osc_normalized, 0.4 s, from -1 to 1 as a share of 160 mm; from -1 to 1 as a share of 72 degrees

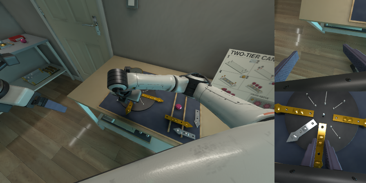R 440 -74 63, 28 -21 -94, -60 -80 0, 21. L 437 290 176, 31 4 -95, -36 -92 -16, 128. Base. Head -16 50. Camera 144 -21 510, 61 -18 -77, -28 -96 0

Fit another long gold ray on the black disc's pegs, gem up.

[-0.002, 0.004, -0.006, 0.000, 0.000, 0.000, 0.86, 0.000, 0.000, 0.000, 0.000, 0.000, 0.000, -1.00, 0.000, 0.000, 0.000, 0.000, 0.000]
